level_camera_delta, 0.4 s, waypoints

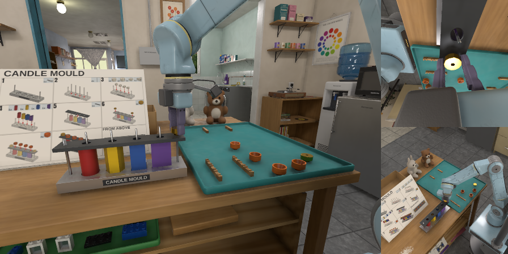R -26 116 424, 1 100 0, -53 0 85, 29. Base. Camera 232, 0 25 97, 100 1 0

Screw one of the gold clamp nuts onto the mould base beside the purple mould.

R488500499500595500495 B500500500
